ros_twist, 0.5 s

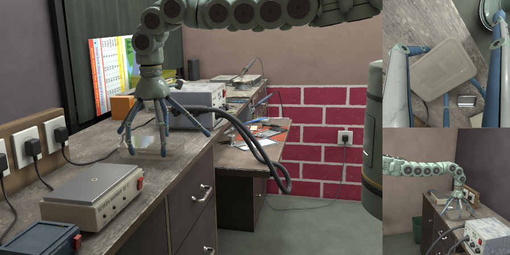R 682 1 32, 0 0 -100, 0 100 0, 137, tips 0 -73 191, 138 -45 166, 44 61 191, -44 61 191, -138 -45 166. Camera 239 988 361, 31 -92 -25, -95 -31 -5

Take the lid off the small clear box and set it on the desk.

twist: {linear: {x: 0.000, y: 0.000, z: -0.004}, angular: {x: 0.00, y: 0.00, z: 0.00}}
gripper: {position: 0.126}
thumb: {thumb_x: 0.000, thumb_y: -0.011, thumb_z: 0.000}
index: {index_x: 0.000, index_y: 0.000, index_z: 0.000}
middle: {middle_x: -0.008, middle_y: -0.012, middle_z: 0.000}
ring: {ring_x: 0.008, ring_y: -0.012, ring_z: 0.000}
little: {little_x: 0.000, little_y: 0.000, little_z: 0.000}
